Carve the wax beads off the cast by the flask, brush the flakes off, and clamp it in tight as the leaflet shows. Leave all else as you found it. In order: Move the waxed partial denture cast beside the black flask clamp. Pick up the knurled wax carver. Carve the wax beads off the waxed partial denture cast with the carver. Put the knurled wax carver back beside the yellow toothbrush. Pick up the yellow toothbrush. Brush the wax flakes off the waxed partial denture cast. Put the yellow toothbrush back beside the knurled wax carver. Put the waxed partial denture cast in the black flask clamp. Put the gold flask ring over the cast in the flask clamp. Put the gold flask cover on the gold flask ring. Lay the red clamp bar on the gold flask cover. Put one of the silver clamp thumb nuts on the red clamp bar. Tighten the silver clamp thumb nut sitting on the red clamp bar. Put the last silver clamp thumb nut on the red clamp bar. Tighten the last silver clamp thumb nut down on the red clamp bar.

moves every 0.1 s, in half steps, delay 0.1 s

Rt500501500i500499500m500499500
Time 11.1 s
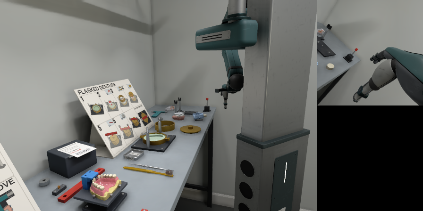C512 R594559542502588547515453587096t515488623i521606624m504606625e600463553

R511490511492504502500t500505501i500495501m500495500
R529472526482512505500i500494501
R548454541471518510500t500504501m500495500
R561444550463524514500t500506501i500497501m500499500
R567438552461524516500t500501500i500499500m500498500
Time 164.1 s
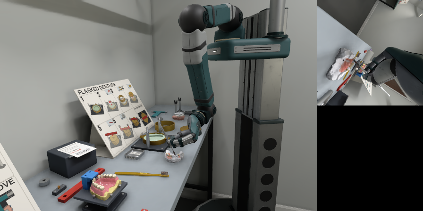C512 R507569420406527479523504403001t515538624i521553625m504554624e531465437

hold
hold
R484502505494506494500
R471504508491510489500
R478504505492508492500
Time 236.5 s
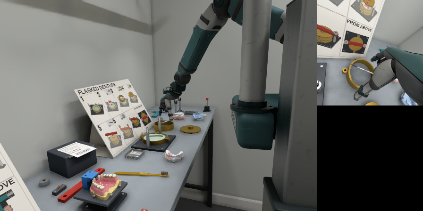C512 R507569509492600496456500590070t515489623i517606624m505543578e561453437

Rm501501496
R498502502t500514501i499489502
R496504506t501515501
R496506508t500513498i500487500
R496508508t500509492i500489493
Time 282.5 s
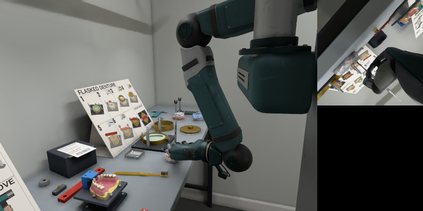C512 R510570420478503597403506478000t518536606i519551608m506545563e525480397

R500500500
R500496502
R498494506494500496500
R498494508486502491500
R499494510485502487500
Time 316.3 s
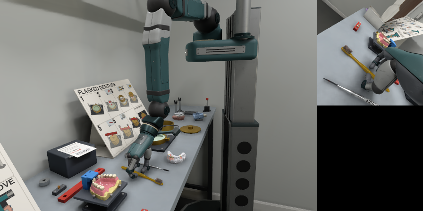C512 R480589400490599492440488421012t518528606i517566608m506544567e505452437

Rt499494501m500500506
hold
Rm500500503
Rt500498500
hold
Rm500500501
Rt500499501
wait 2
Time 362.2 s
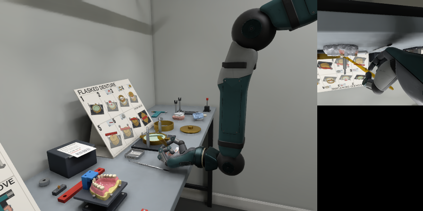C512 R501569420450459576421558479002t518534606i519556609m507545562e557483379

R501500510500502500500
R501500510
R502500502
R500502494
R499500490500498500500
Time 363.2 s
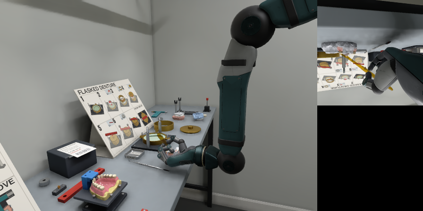C512 R501567419449459576422559479001t518534606i519556609m507545562e556479380

R501470484500498500500
R505478482500498500500
R507488486
hold
hold
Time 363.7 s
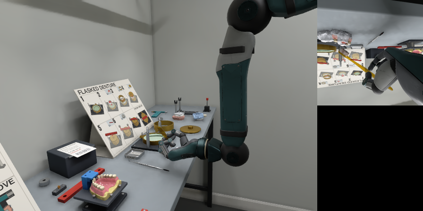C512 R502561416448460575422559477001t518534606i519556609m507545562e554473379

hold
R504500508493502510500
R505502516487504519500
R503512516485502519500
R499518510485502515500
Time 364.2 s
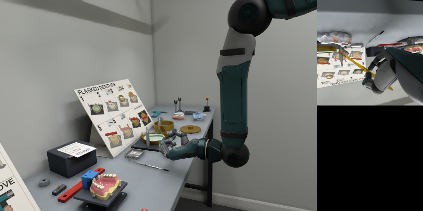C512 R503561418452460578417550475001t518534606i519556609m507545562e555477380

R500516504492500508500
R498510500
R496508502
R496506506
R496504508
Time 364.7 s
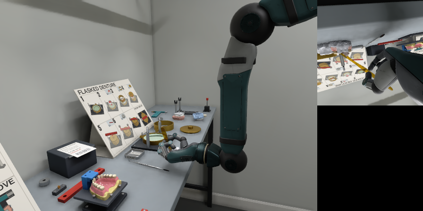C512 R502565419454462580415545473001t518534606i519556609m507545562e556480380

R498504506
R500500500
R502498494
R502498492
R500498494
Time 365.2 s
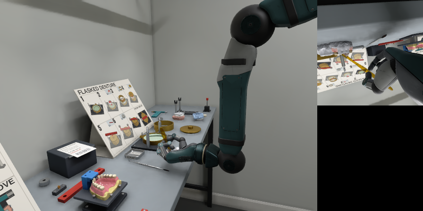C512 R502565419454462580415545473001t518534606i519556609m507545562e556481379

R500500498
R498502504
R498502508
R500502508
R500500502
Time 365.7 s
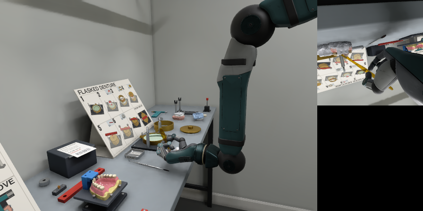C512 R501565420455462580415545473001t518534606i519556609m507545562e557481380

R500500494t498503499i502490492
R502498492
R502498492
R500498498i495492494
R498502504
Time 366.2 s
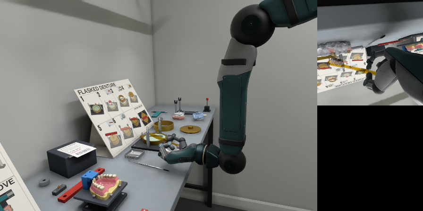C512 R502565419454462580415545473000t516534606i526554608m507545562e556481379

R498502508
R500502508t501503499i502490493
R500500502
R500500494
R501498490
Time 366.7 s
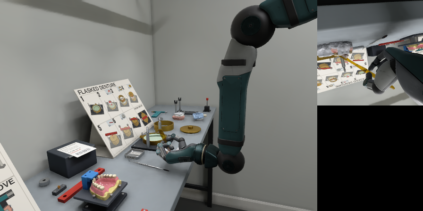C512 R501566420454462580415545473002t517534606i518556608m507545562e556481379

R502496492
R504492496
R506488500
R508480508500502500500
R511472513500504500500
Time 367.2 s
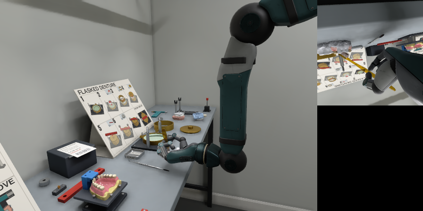C512 R502564419454462580415545473002t517534606i518556608m507545562e556478380

R516470501500502500500
R515474487
R509484486500498502500
hold
R502500500500500500500
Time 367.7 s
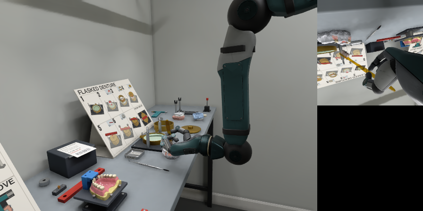C512 R505558418455462581415545473002t518534606i518556608m507545562e555473381

hold
R500498498
R497492482492496492500
R496486466485494485500
R498488472487496489500
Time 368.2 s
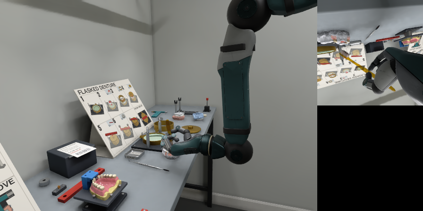C512 R505557415452467581417547470002t518534606i518556608m507545562e553467379

R501496488494498496500
R500500500
hold
hold
hold
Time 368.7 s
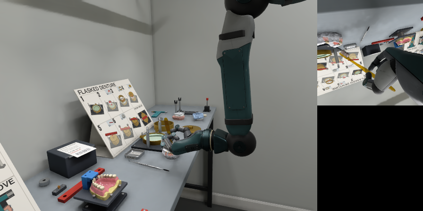C512 R504556413449472582419549467002t518534606i518556608m507545562e552465379

R505508520495504514500
R510520539493508526500
R508530539491508523500
R500534526491504514500
R497526514494502506500
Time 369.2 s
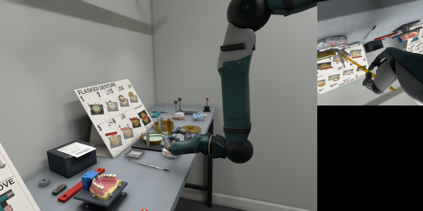C512 R506561420458470585412535468002t518534606i518556608m507545562e556475381

R496514504
R496508502
R496506504
R498504506
R498502506
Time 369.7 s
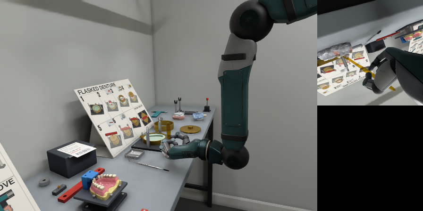C512 R505564422458471586411533468002t518534606i518556608m507545562e557478381

R498500502
R500498496
R502498492
R500498492
R500500498
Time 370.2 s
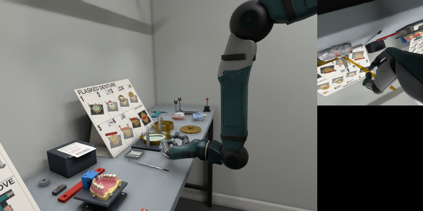C512 R505564421458471586411533468002t518534606i518556608m507545562e556478381

R500502504
R500502506
R498502506
R500500502
R500498496
